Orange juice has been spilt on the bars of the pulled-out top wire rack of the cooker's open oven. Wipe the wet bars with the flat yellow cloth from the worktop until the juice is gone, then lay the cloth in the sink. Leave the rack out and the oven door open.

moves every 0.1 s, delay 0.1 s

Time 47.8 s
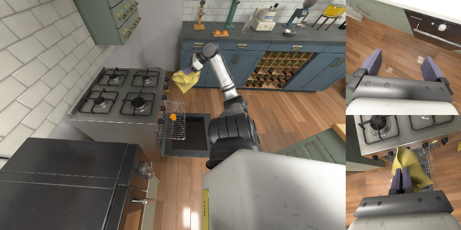C554 R520608412436577508512500599004e585621354 L510613076454579459482537591094e578632132 E420554

R500506500e500506500 L500506500e500506500
R500512500e500513500 L500512500e500513499
R500517500e500518501 L500517500e500518499
R500521500e500521500 L500521500e500521501
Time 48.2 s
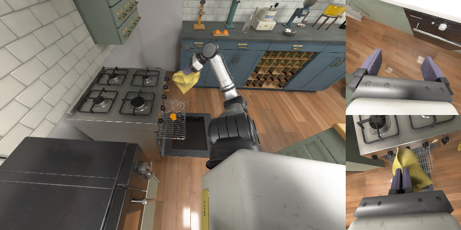C554 R520608412436577508512500599004e585623354 L510613076454579459482537591094e578633132 E420554

R500526500e500523498 L500526500e500524504
R500526500e500523498 L500526500e500523504
R500522500e500521499 L500522500e500521501
R500520500e500520500 L500521500e500521500
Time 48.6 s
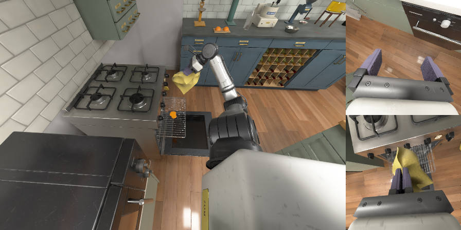C554 R520610412436577508512500599004e585623353 L510615076454579459482537591094e578634134 E420554

R500519500e500520501 L500520500e500520499
R500520500e500521500 L500520500e500520499
R500521500e500521500 L500521500e500521500
R500521500e500521500 L500521500e500521500
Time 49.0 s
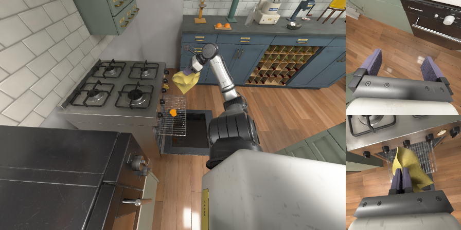C554 R520609412436577508512500599004e585623353 L510615076454579459482537591094e578634133 E420554

R500521500e500521500 L500521500e500521500
R500520500e500520500 L500520500e500520499
R500521500e500521500 L500520500e500521500
R500521500e500521500 L500520500e500521500
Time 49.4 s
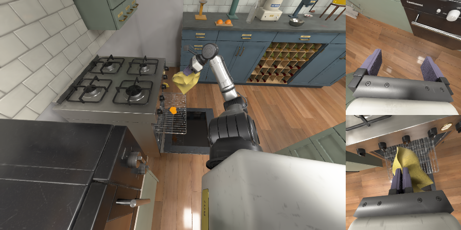C554 R520609412436577508512500599004e585623353 L510615076454579459482537591094e578634133 E420554

R500521500e500521500 L500521501e500521500
R500520500e500521501 L500520500e500521499
R500520500e500521501 L500521500e500521499
R500521500e500521500 L500521500e500521500
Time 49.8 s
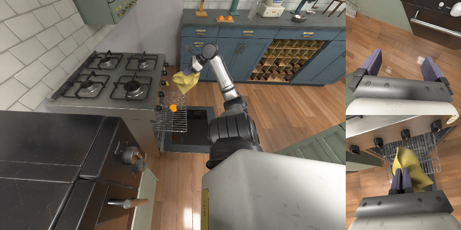C554 R520609412436577508512500599004e585623353 L510614076454579459482537591094e578634133 E420554

R500521500e500521500 L500521500e500521500
R500520500e500521500 L500520500e500520499
R500518500e500520502 L500518500e500519497
R500513500e500516503 L500513500e500516495
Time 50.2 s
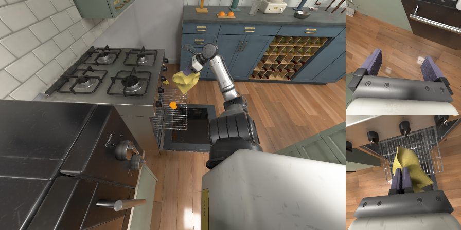C554 R520609412436577508512500599004e585623353 L510614076454579459482537591094e578634133 E420554

R500508500e500510502 L500508500e500510497
hold
hold
hold
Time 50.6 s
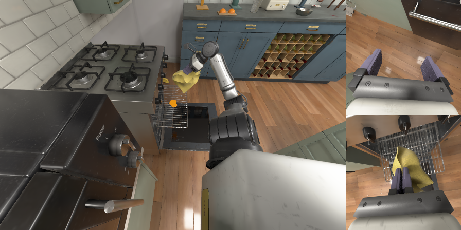C554 R520607412436577508512500599004e585621354 L510612076454579459482537591094e578632132 E420554

hold
R499501500500498501500
R498503500500496503500
R494507500500492505500
